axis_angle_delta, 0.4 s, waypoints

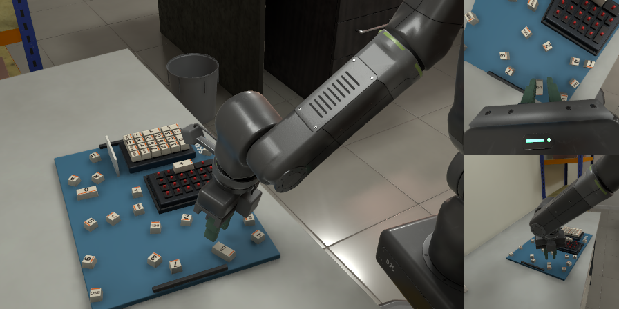R 498 -117 56, 15 -21 -96, -80 -59 0, 22. Base. Camera 697 492 685, -28 -75 -60, -94 35 -1

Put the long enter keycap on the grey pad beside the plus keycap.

position: -0.1 1.4 -0.3; rotation: 0.11 -0.02 -0.99 4.5
